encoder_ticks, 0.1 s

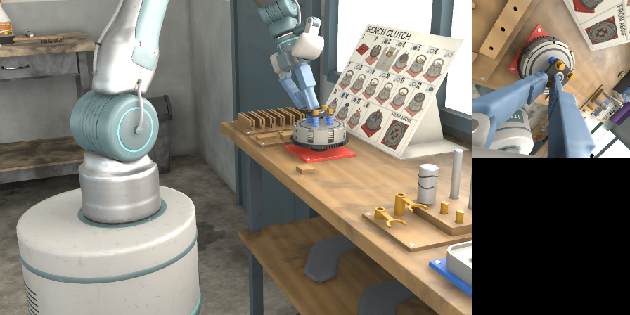R joints -20 20 106 -30 60 -157, 533 65 108, 10 -42 -90, 21 -88 43, 9. Torso joints 84. Base. Camera -291 -1059 437, 46 83 -31, 87 -49 -3
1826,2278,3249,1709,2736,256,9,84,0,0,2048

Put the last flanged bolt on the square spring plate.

1829,2296,3226,1724,2768,306,0,84,0,0,2048
